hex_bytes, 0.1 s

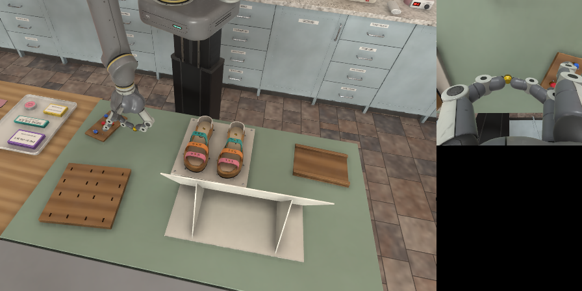R -267 775 762, 0 100 0, -97 0 24, 8, tips 0 -19 158, 30 102 174, 0 12 160, -30 94 176. Base. Camera 847, 4 75 66, 100 -6 0

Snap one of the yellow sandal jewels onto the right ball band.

8156AF7C48098017E0FFF800800800800800800800800800800800800800800800
